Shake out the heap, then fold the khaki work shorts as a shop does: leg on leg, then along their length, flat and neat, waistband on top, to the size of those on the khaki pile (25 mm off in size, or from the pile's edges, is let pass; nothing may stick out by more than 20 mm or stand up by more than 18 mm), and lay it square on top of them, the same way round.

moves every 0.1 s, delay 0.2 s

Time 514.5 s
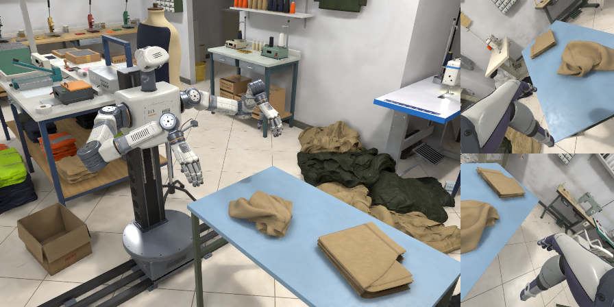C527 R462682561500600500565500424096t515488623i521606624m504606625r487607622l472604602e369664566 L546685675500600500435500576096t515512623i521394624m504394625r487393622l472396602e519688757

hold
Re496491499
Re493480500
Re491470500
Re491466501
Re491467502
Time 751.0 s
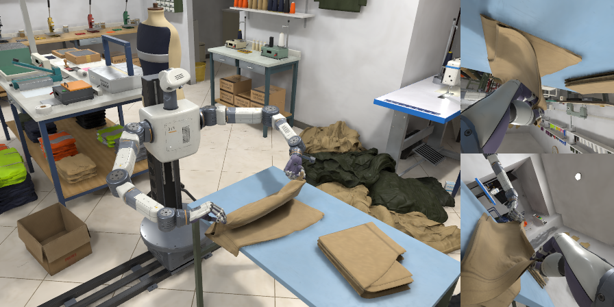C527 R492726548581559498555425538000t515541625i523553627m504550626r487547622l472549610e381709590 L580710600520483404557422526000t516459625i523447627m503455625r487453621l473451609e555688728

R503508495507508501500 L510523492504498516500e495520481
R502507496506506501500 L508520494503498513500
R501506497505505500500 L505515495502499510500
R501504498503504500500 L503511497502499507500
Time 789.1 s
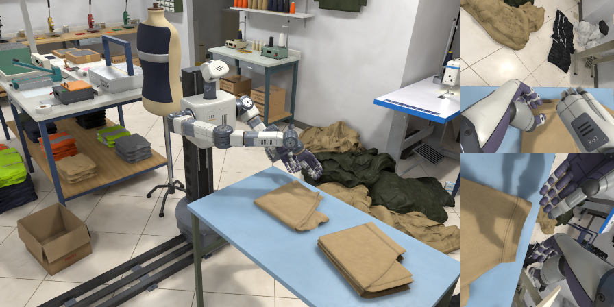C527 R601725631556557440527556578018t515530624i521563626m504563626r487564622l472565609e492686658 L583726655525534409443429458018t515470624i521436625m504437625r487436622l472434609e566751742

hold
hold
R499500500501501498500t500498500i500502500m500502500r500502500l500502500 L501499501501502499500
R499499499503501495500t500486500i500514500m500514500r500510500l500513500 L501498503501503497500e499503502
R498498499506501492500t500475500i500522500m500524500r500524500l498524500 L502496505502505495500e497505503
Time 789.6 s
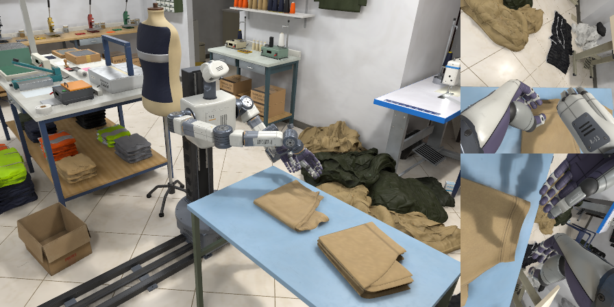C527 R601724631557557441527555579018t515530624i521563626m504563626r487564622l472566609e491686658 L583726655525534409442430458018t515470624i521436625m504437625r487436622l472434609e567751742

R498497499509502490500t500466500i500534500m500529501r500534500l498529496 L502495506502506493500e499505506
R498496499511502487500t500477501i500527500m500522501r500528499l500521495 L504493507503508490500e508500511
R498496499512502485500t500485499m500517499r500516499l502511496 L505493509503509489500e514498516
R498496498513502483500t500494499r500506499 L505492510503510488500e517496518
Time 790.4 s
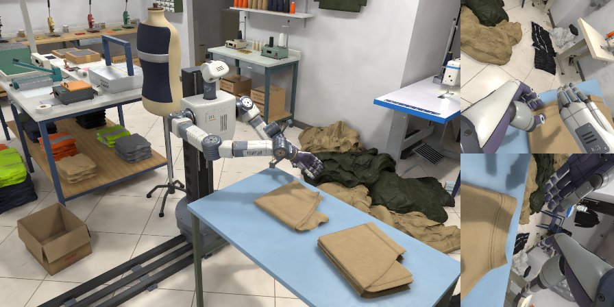C527 R600722631571550451545522587095t515492624i521601626m504602625r487603622l472600605e478695646 L585721660515536408421448467018t515470624i521436625m504437625r487436622l472434609e572751750

R498500499514502483500 L505492512504510488500
R498500500514504484500 L506491512504510488500
R497501499514505485500 L505491513504509488500
R497500500514507487500 L505490513505509486500
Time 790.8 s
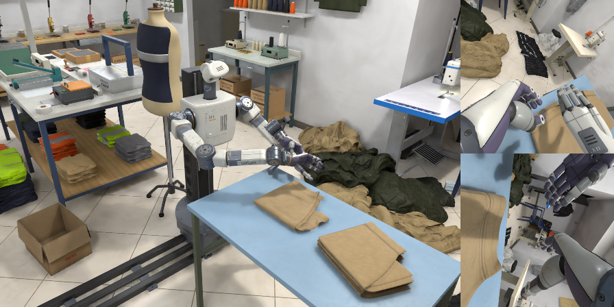C527 R600721631580542457549495587096t515491624i521601626m504602625r487603622l472602604e472705643 L586718665509538408410463476018t515470624i521436625m504437625r487436622l472434609e578749758

R497501500515509489500 L505490514506508485500
R498501501516510490500 L505490514507508485500e518483522
R498501501516510490500 L505490515507507485500
R498501501516510490500 L506489515507507485500
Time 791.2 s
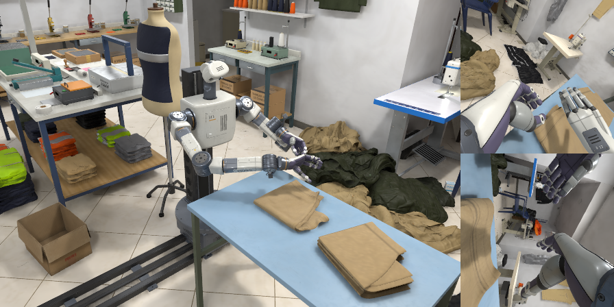C527 R599721631582537456555470578096t515491624i521601626m504602625r487603622l472602604e467715643 L588715670506543410403482485018t515470624i521436625m504437625r487436622l472434609e584745766

R498501502516510491500 L506489515507508485500
R498502502517511491500 L506490515507508485500
R498501500516511491500 L505491514507508485500
R497502500516511490500 L505492513507507485500
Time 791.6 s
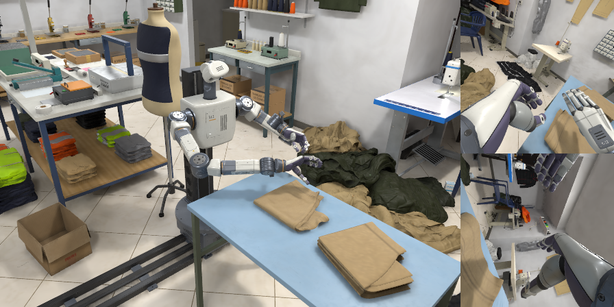C527 R598721631580537454559448561096t515491624i521601626m504602625r487603622l472602604e464716642 L590711676506551414400503494018t515470624i521436625m504437625r487436622l472434609e590739774

R497502499516511491500 L506492511507507485500
R498502500517511495500 L506493510508507486500e510480524
R499501500517511499500 L506494510508507486500
R499501500518511502500 L506494510508507487500
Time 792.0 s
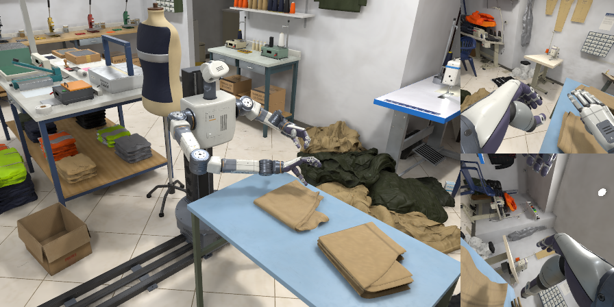C527 R597722631579537451559431542096t515491624i521601626m504602625r487603622l472602604e463710639 L592708680508556418402520504018t515470624i521436625m504437625r487436622l472434609e594733783

R498504500518511503500 L505495509509507487500
R498505500518511504500 L505495508509506487500
R498506500518511504500 L505496507509506487500
R499505500518512503500 L505496507509506487500
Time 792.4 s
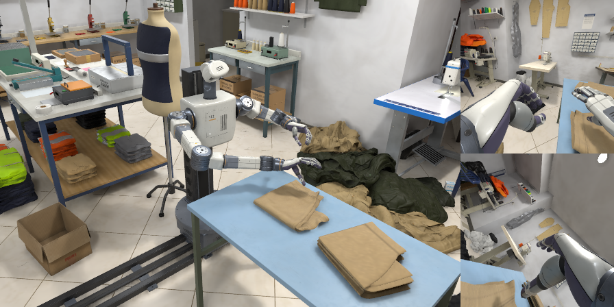C527 R596723631571549450564425516096t515491624i521601626m504602625r487603622l472602604e465705639 L594707684512564424408536516018t515470624i521436625m504437625r487436622l472434609e597725792

R498506499518512503500 L505496507509506487500
R499507500518511503500e510493504 L505497506509506486500
R499507499518511503500e510492504 L505497505509507487500
R499507499518512504500 L504497504508507487500
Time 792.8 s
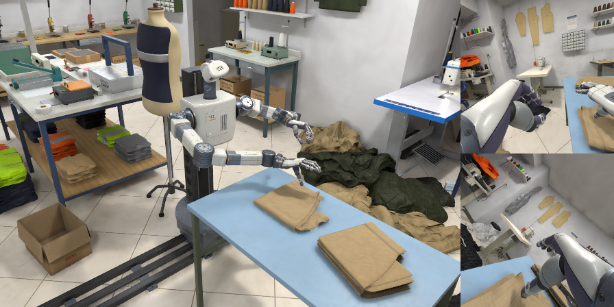C527 R595726631560566454567428485096t515491624i521601626m504602625r487603622l472602604e468701640 L597705688518571432418550529018t515470624i521436625m504437625r487436622l472434609e598719797

R499507498517511506500 L504497504508506488500
R500506499516510509500 L503497504507505489500
R500507498515509512500 L503498503506505491500
R501507499514509514500 L503499503506505492500
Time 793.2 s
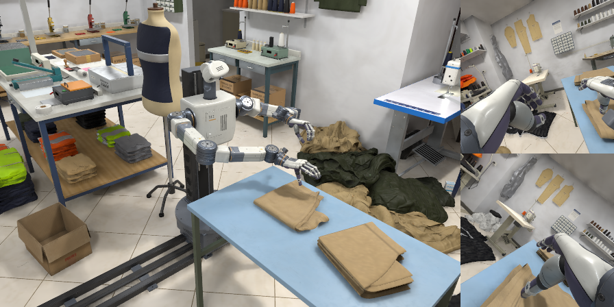C527 R594729631551577462567436462096t515491624i521601626m504602625r487603622l472602604e471699642 L598704689524574437429558540018t515470624i521436625m504437625r487436622l472434609e598714802

R501508498514509514500 L504499502506504493500
R501509499514508514500 L503498502505504492500
R501510498514508514500 L503498502505504492500
R502510498514508514500 L502498502505505492500
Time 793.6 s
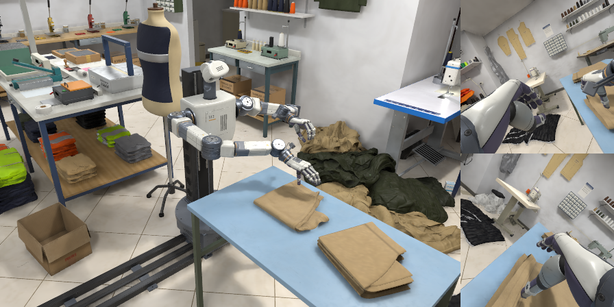C527 R594733630531592475571460442096t515491624i521601626m504602625r487603622l472602604e477694645 L600704691530576442440562550018t515470624i521436625m504437625r487436622l472434609e598710805

R502511499514509514500 L502499502505505493500
R501510499512508513500 L501500501505504493500
R501509499510506511500 L501500501504503494500
R501507499508505508500 L500499500503502495500
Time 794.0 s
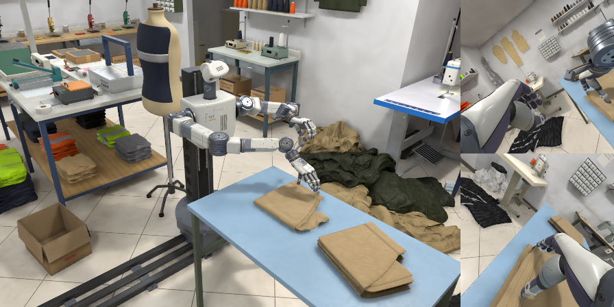C527 R593737630514598488569482430096t515491624i521601626m504602625r487603622l472602604e486693652 L601703691534576445448564557018t515470624i521436625m504437625r487436622l472434609e598707808

R501505499506504506500 L500499500502502497500
R500503500 L500500500
hold
hold
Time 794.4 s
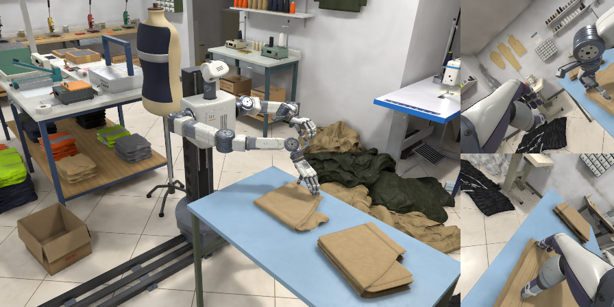C527 R593740630500600500565500424096t515491624i521601626m504602625r487603622l472602604e494692660 L601703692537576447455564562018t515470624i521436625m504437625r487436622l472434609e598706808

hold
hold
R500503500
R500506500
R499509501
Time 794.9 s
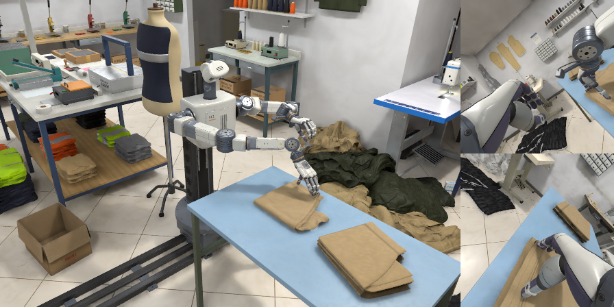C527 R593740630500600500565500424096t515491624i521601626m504602625r487603622l472602604e494692661 L601703692537577447455564562018t515470624i521436625m504437625r487436622l472434609e598706809

R499509501499500499500
R499508501e498501496
R499508500
R500505500
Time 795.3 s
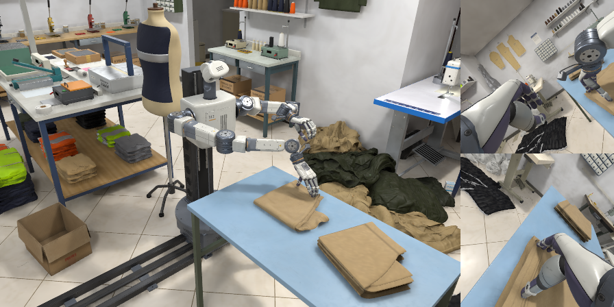C527 R593742631500600500565500424096t515491624i521601626m504602625r487603622l472602604e494694661 L601703692537577447455564562018t515470624i521436625m504437625r487436622l472434609e598706809

hold
Ri500502499
hold
hold
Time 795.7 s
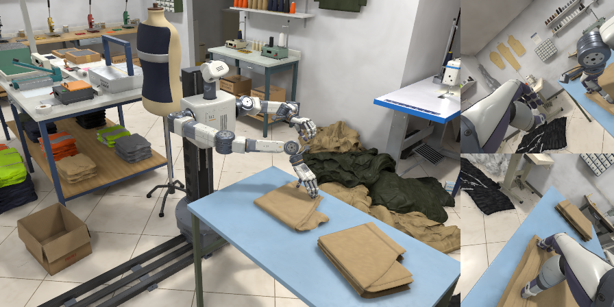C527 R593745631501600499565499424096t515491624i521601626m504603625r487603622l472602604e493694660 L601703692537576447455564562018t515470624i521436625m504437625r487436622l472434609e598706809

Rt500501500i500504499
hold
R499501499i500504498
R498501497
R497501496
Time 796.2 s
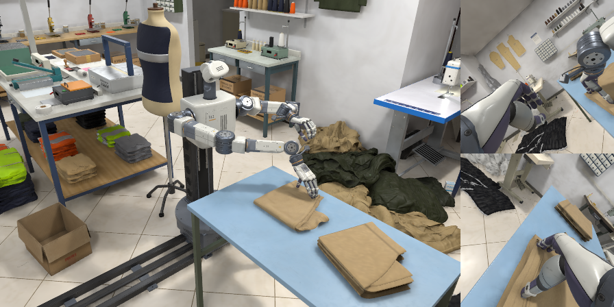C527 R593745631501600499565499424096t515491624i521602625m504603625r487603622l472602604e493694660 L601703692537576447455564562018t515470624i521436625m504437625r487436622l472434609e598706809

R496501495
R495501494500501500500i500504498m499499500
R494501493
R494501493i500505497
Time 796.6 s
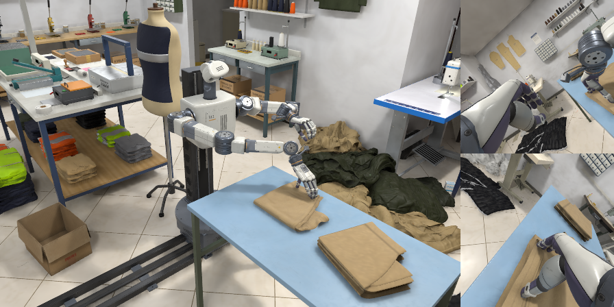C527 R592745630501600499565499424096t515491624i521601626m504603625r487603622l472602604e492694659 L601703692537576447455564562018t515470624i521436625m504437625r487436622l472434609e598706809

R495501494t499501500i500506497
R496501495500501500500i500507497
R497501496i500507497
R497501496t499502500i500507497m500500501
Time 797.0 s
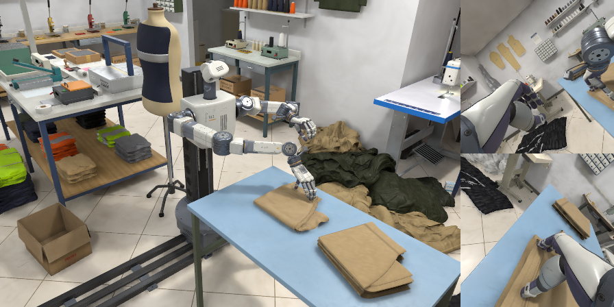C527 R590745627501600499564499423096t516491624i521601626m503602625r487603622l472602604e490694657 L601703692537576447455564562018t515470624i521436625m504437625r487436622l472434609e598706809

Ri500507497
Rt499503500i500507496m501500500
Rt499504501i500506497
Ri500506497
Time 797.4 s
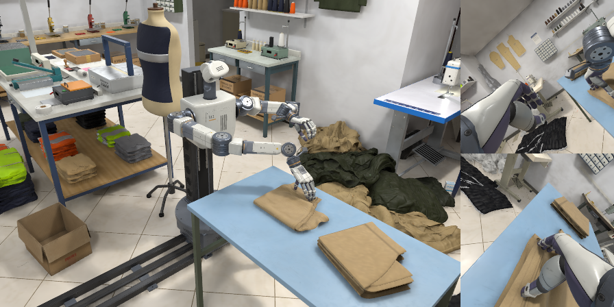C527 R589745626501600499563498423096t516492624i521605625m504603626r487603622l472602604e489694656 L601703692537576447455564562018t515470624i521436625m504437625r487436622l472434609e598706809

Rt499503500
Rt499502500
R501501500
R502501502i501504497
R503501503
R504501505
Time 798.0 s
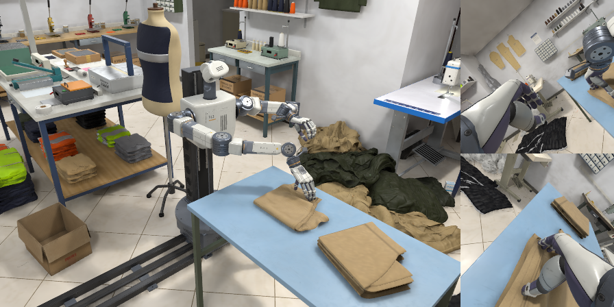C527 R589745626501600499563499423096t515494624i521607624m504603625r487603622l472602604e490694656 L601703692537576447455564562018t515470624i521436625m504437625r487436622l472434609e598706809

R506501506500499500500m499499500
R507501507i501504497
R508501508i501504497
R507501508t501501500i501503497
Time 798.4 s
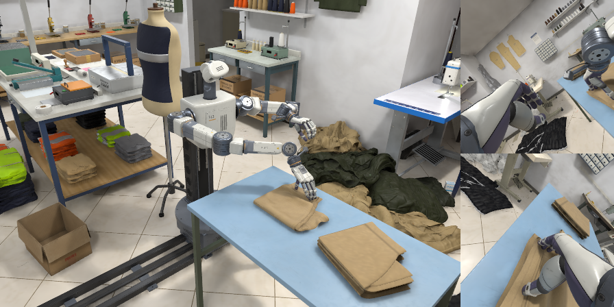C527 R590745628501600499564499423095t514495624i521607624m504603625r487603622l472602604e491695657 L601703692537576447455564562018t515470624i521436625m504437625r487436622l472434609e598706809

R506500507500499500500
R505501505i500502498
R504501504i500497502m501499501
R504501504i499494504
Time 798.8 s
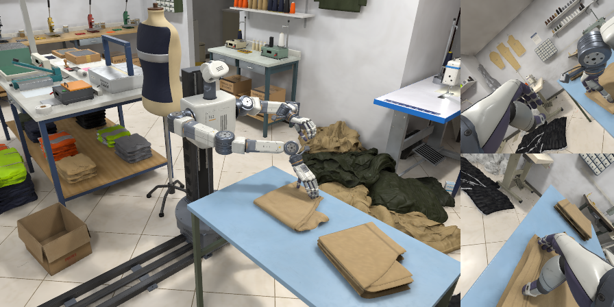C527 R593745630501600499564499423095t514495624i522608622m503602625r487603622l472602604e493695660 L601703692537577447455564562018t515470624i521436625m504437625r487436622l472434609e598706809

Rt502500500i499493503
Rm501499500
Ri500497501
hold
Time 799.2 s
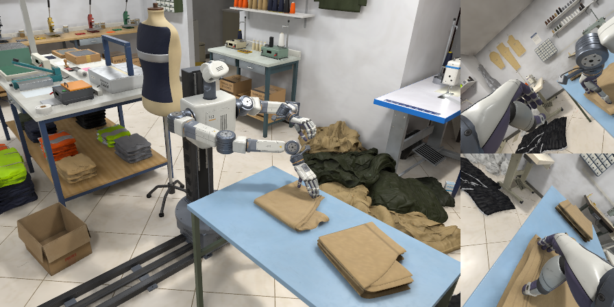C527 R594745632501600499565499424093t515496624i521605624m504602626r487603622l472602604e495695662 L601703692537576447455564562018t515470624i521436625m504437625r487436622l472434609e598706809

hold
hold
Ri500499501
hold
hold
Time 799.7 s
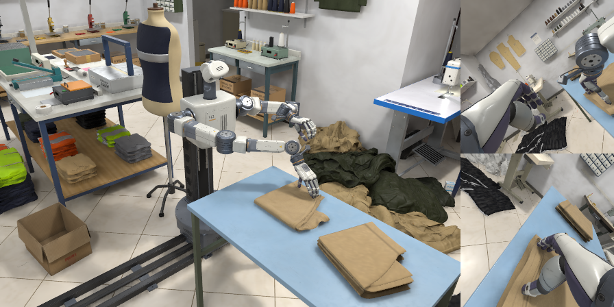C527 R594745632501600499565499424092t515496624i521602625m504602626r487603622l472602604e495695662 L601703692537576447455564562018t515470624i521436625m504437625r487436622l472434609e598706809

hold
Rm501500499
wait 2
Ri501502499
hold
Rm499500500
Ri500503499m499500501
Ri500504499
hold
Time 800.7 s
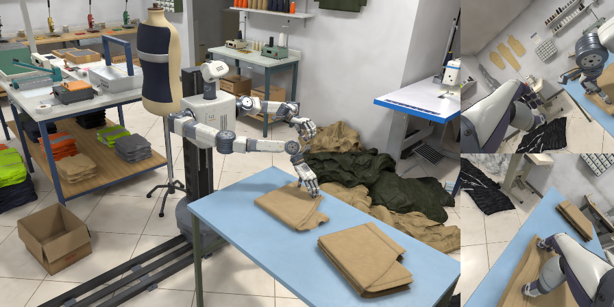C527 R594745632501600499565499424091t516496624i521600626m505602625r487603622l472602604e494695662 L601703692537576447455564562018t515470624i521436625m504437625r487436622l472434609e598706809

Ri500504498
hold
Rt502500500
hold
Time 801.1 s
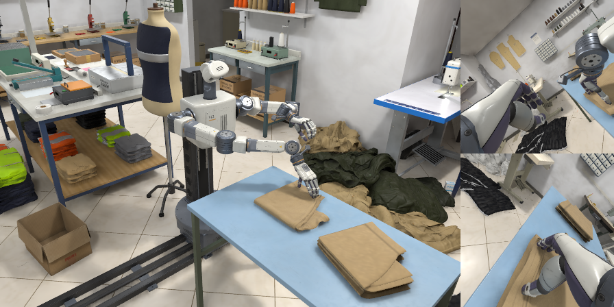C527 R594745632501600499565499424092t516495624i521603625m504603625r487603622l472602604e494695662 L601703692537576447455564562018t515470624i521436625m504437625r487436622l472434609e598706809

hold
R500497499
R500493499i500504498
R498488497i500505498
R495485494t499498501i500503499
R489486488t498497501i500502500
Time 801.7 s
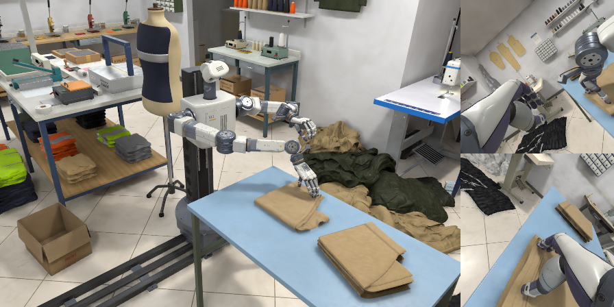C527 R594744632501600499565499424092t517495624i521601626m504602626r487603622l472602604e494694661 L601703692537577447455564562018t515470624i521436625m504437625r487436622l472434609e598706809

R483491482t498497500
R479496478i500501500e478495477
R478498477 Le500496500
R478498478
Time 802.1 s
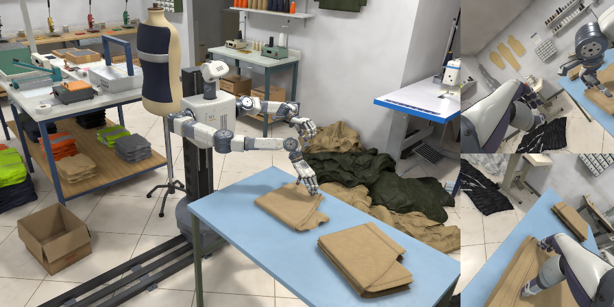C527 R590739628501600499565499424096t515492624i521602625m504602626r487603622l472602604e491692657 L601703692537576447455564562018t515470624i521436625m504437625r487436622l472434609e598706809

R478498478
R478499477
R480500477 L500500500501500500500
R485506482 L500500500
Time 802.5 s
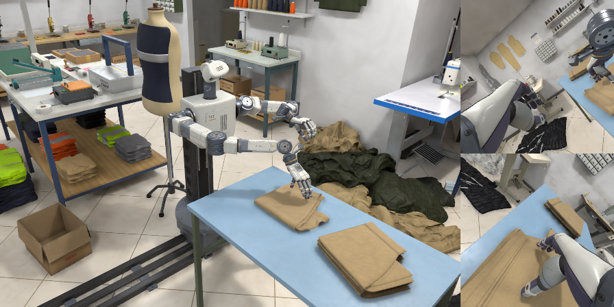C527 R582738619501600499565499424095t515492624i521601626m504602626r487603622l472602604e483691649 L601703692537576447455564562018t515470624i521436625m504437625r487436622l472434609e598705809

R490512488
R495515494
R498513497
R499508499
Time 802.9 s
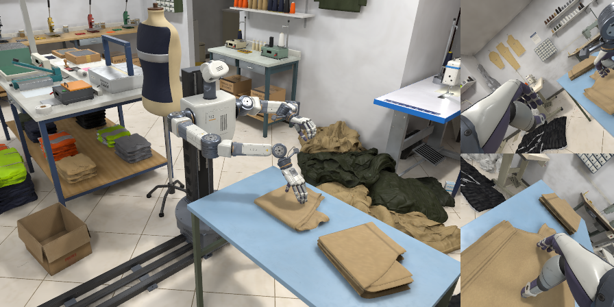C527 R576739613501600499565499424095t515492624i521601626m504602626r487603622l472602604e477692645 L601703692537577448455564563018t515470624i521436625m504437625r487436622l472434609e598705809

hold
hold
hold
hold
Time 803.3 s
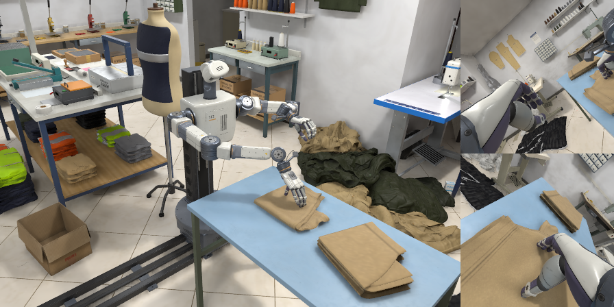C527 R575743611501600499565499424096t515491624i521601626m504602626r487603622l472602604e476694644 L601703692537577448455564563018t515470624i521436625m504437625r487436622l472434609e598705809

hold
hold
Rt500499500
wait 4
R500501500
R500502500m500501499
R501502501t500501500
R503502502
R504501503
R506501504
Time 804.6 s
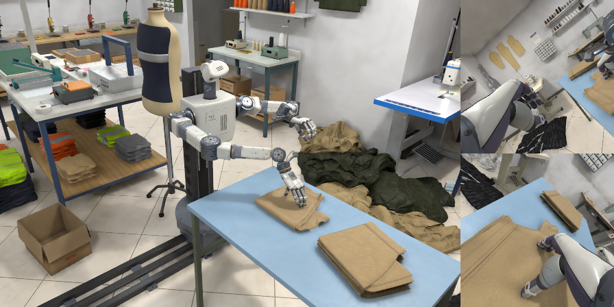C527 R575744611501600499565499424096t515491624i521601626m504603625r487603622l472602604e476694645 L601703692537577448455564563018t515470624i521436625m504437625r487436622l472434609e598705809

R507500506
R508500507
R509501507t501500500m501499501
R509501507i501502499
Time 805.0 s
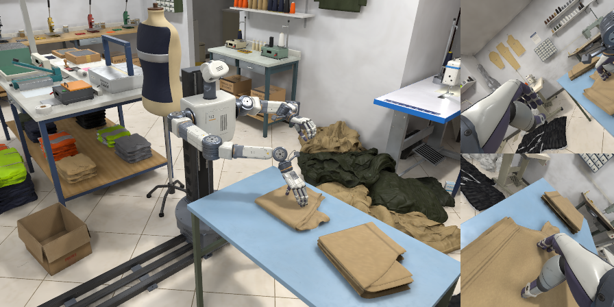C527 R577744613501600499565499424096t514491624i521601626m504603625r487603622l472602604e478694646 L601703692537577448455564563018t515470624i521436625m504437625r487436622l472434609e598705809

R508501507t501501500
R507500506
R506500505t501503500i500503499
R504501503t501504500i500503499
